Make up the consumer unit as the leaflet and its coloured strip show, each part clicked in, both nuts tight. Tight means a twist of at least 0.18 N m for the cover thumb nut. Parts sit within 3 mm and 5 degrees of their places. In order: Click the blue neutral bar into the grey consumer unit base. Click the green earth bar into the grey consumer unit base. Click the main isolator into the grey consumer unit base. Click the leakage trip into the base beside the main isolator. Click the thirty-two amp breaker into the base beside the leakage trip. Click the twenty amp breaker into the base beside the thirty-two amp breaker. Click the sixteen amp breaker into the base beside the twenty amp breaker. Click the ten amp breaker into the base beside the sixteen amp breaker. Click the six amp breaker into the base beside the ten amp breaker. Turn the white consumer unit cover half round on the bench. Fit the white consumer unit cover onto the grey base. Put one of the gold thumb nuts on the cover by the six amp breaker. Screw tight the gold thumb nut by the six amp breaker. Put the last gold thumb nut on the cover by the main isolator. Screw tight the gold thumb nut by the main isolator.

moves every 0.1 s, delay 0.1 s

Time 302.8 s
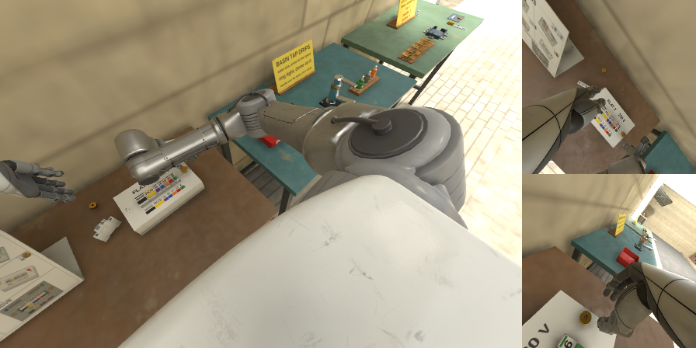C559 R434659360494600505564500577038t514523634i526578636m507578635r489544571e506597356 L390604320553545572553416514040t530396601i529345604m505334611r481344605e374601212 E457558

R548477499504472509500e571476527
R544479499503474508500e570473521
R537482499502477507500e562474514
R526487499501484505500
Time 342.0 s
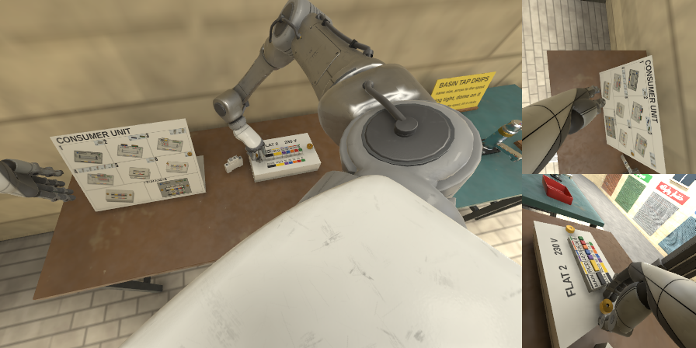C559 R495673378500600500577500436032t515527634i525575635m507575635r489544571e524558374 L390604320553545572553416514040t530396601i529345604m505334611r481344605e374600212 E457558

hold
Rt500502500i500498500m499497500
Rt501504500i500496500m500495500
R500500498i500496500m500495500
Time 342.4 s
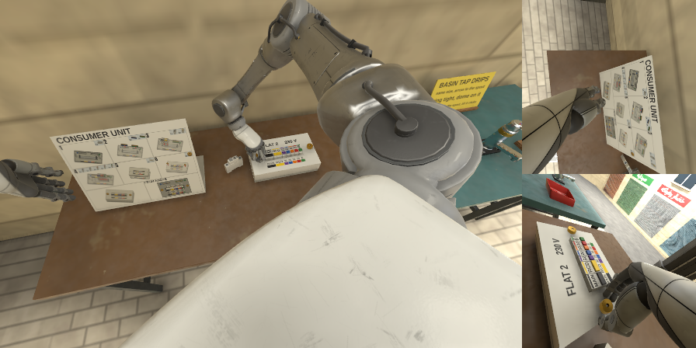C559 R495673378500600500577500436031t515527634i525574635m507574635r489544571e523558374 L390604320553545572553416514040t530396601i529345604m505334611r481344605e374600212 E457558

Rt500503500i500496500m500495500
Rt500503500i500496500m500496500
Ri500496500
Rt500503501i500501500m500500499
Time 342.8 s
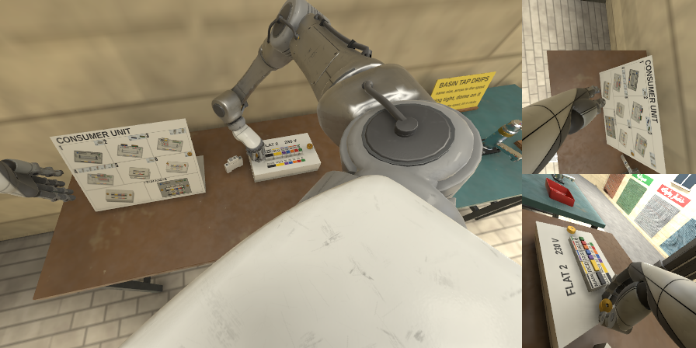C559 R495673377500600500577500436020t515532634i526569636m507568636r489544571e523558374 L390604320553545572553416514040t530396601i529345604m505334611r481344605e374600212 E457558

Rt500502500i500498500m500497499
Rt500508498i499495499m499494498r500500498
Rt501512496i499492498m499492497r500500497
Rt500509497i499494498m500494498r500500497
Rt501510497i499493498m500493498r500500497
R501499500500504500500t501511497i499493498r500500497
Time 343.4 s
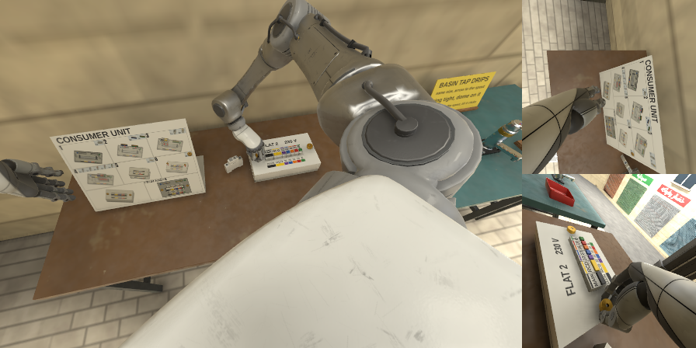C559 R495673377500600500577500436017t516533634i526568635m506566635r489544568e523558374 L390604320553545572553416514040t530396601i529345604m505334611r481344605e374600212 E457558

R500499500500511500500t501511497r500500497
R500499500500520501500t501512497i499493498r500500497
R501499500500529501500t501514496i498492498m500492497r500501497
R501499500500538500500t501515496i498491498r500501497
